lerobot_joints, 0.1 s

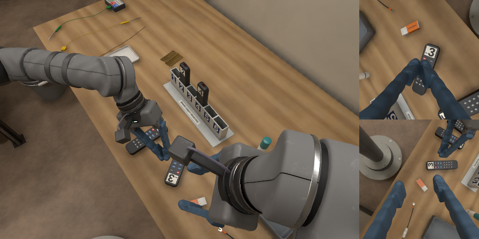R joints 91 53 -75 110 -98 102 -95, 462 -153 296, -8 44 -89, 85 50 17, 50. L joints 66 32 -71 102 107 -84 117, 515 -7 124, 3 -52 -85, -48 74 -47, 0. Camera 354 -233 736, 37 38 -85, 70 -71 -2
{"right_j1.pos": 91.5, "right_j2.pos": 53.4, "right_j3.pos": -75.1, "right_j4.pos": 109.9, "right_j5.pos": -97.7, "right_j6.pos": 102.3, "right_j7.pos": -95.2, "right_grip.pos": 40, "left_j1.pos": 65.7, "left_j2.pos": 31.8, "left_j3.pos": -70.6, "left_j4.pos": 102.0, "left_j5.pos": 106.9, "left_j6.pos": -83.7, "left_j7.pos": 117.4, "left_grip.pos": 0}

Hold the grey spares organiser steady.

{"right_j1.pos": 91.5, "right_j2.pos": 53.4, "right_j3.pos": -75.1, "right_j4.pos": 109.9, "right_j5.pos": -97.7, "right_j6.pos": 102.3, "right_j7.pos": -95.2, "right_grip.pos": 40, "left_j1.pos": 70.0, "left_j2.pos": 26.2, "left_j3.pos": -76.6, "left_j4.pos": 100.4, "left_j5.pos": 105.9, "left_j6.pos": -89.7, "left_j7.pos": 125.0, "left_grip.pos": 24}
